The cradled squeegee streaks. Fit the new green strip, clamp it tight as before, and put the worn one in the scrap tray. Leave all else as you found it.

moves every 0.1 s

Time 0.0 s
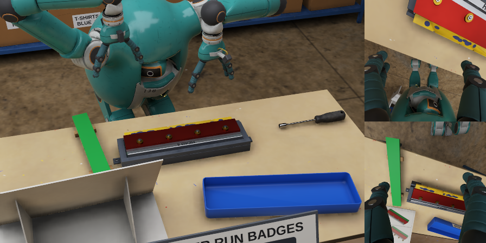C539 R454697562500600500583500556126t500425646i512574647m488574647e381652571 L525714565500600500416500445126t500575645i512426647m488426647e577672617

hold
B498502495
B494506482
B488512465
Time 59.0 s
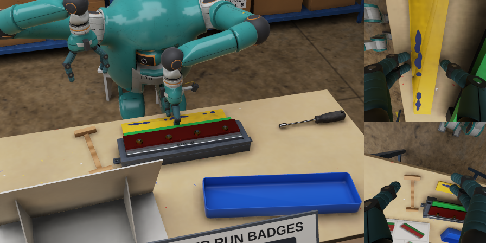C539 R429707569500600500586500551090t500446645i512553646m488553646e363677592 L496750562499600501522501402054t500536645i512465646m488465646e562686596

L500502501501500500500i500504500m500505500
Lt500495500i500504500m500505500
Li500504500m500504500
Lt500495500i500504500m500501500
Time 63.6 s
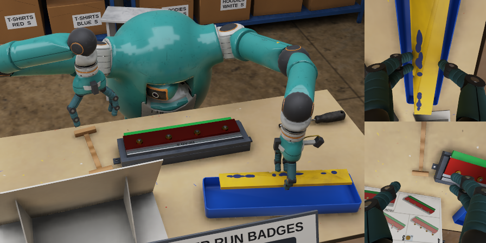C539 R442707514500600500585500552090t500446645i512553646m488553646e376677538 L571729477500600502504502400044t500532645i512471646m488471647e584685548

hold
hold
hold
Lt500479494m500518495
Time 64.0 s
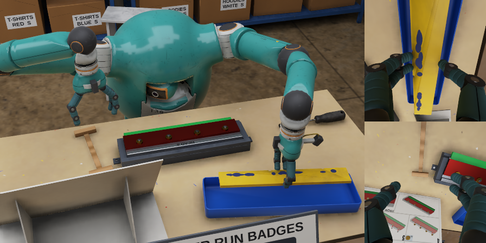C539 R442707515500600500585500552090t500446645i512553646m488553646e376677538 L571729477500600502504502400044t500532645i512471646m488471647e584685549

hold
hold
hold
L497511498499500499500
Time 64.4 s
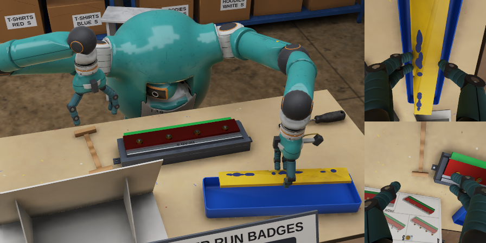C539 R442707515500600500585500552090t500446645i512553646m488553646e376677538 L571729477500600501504501400044t500532645i512471646m488471647e584685548

L495522497498500499500
L497528498498500499500
L499528499
L499527500
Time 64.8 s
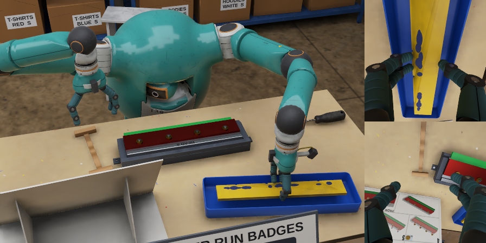C539 R442707515500600500585500552090t500446645i512553646m488553646e376677538 L570740476501600499504499400044t500532645i512471646m488471647e587690549

L499525500
L500518500
L500512500t500484496i500513497m500514497
L500505500t500494499i500505499m500505499
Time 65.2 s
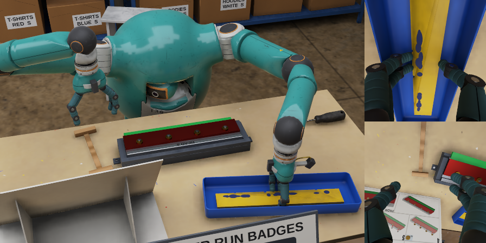C539 R442707515500600500585500552090t500446645i512553646m488553646e376677538 L570749476501600499504499400044t500532645i512471646m488471646e589694549

Lt500501500i500499500m500499500
Lt500502500i500498500m500497500
Lt500502500i500496500m500496500
Lt500502500
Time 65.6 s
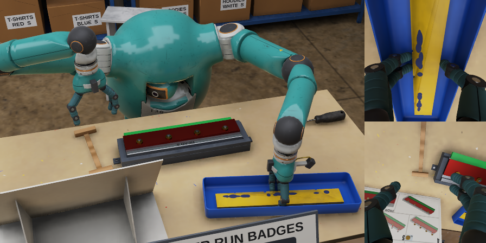C539 R442707515500600500585500552090t500446645i512553646m488553646e376677538 L570749476501600499504499400049t500535645i512468646m488469646e589694549

Lm500497501
Lm500497501
Lt500502500
Lm500496501
hold
Lt500502500m500495501
hold
L500500499t500503499
L500492499m500495500
L500482500t500506500i500495500m500491500
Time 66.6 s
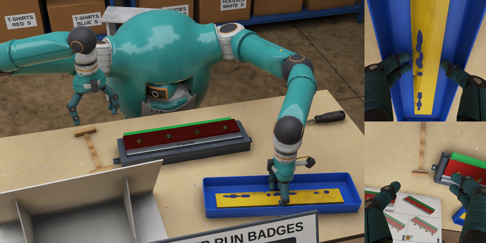C539 R442707515500600500585500552090t500446645i512553646m488553646e376677538 L570748476501600499504499400053t500537645i512467646m488466647e588693549

L499469501t500513500i500487500m500487499
L499461504t500516501i500481500m500484500
L497459510t500511501
L496461516
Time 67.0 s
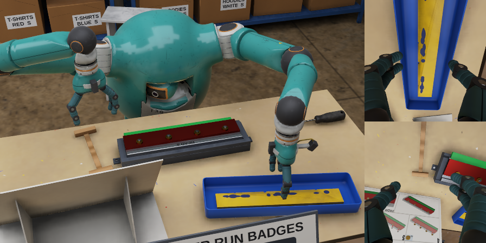C539 R442707515500600500585500552090t500446645i512553646m488553646e376677538 L569734477501600499504499400082t500551645i512452647m488451647e588686550

L495466523m500498500
L494472526
L495479523
L496486517
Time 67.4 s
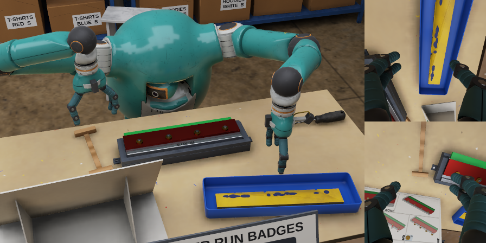C539 R442707515500600500585500552090t500446645i512553646m488553646e376677538 L567719488501600499504499400089t500554646i512447646m488447647e593680556

L497492509
hold
hold
hold
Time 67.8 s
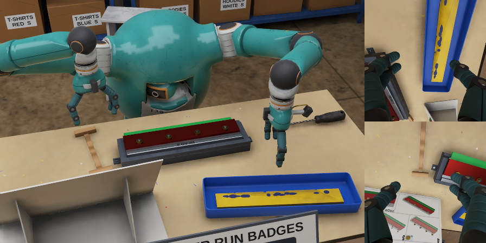C539 R442707515500600500585500552090t500446645i512553646m488553646e376677538 L566717491501600499504499400089t500554646i512447646m488447647e594679557

hold
hold
hold
hold
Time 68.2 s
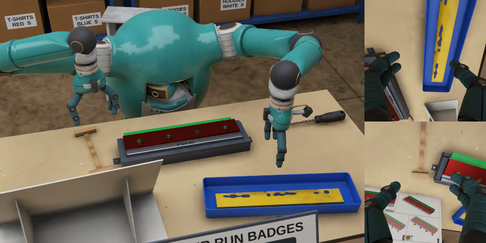C539 R442707515500600500585500552090t500446645i512553646m488553646e376677538 L566717491501600499504499400089t500554646i512447646m488447647e594679557

hold
hold
hold
hold
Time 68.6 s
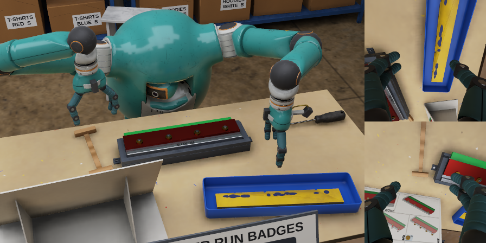C539 R442707515500600500585500552090t500446645i512553646m488553646e376677538 L566717491501600499504499400089t500554646i512447646m488447647e594679557

done
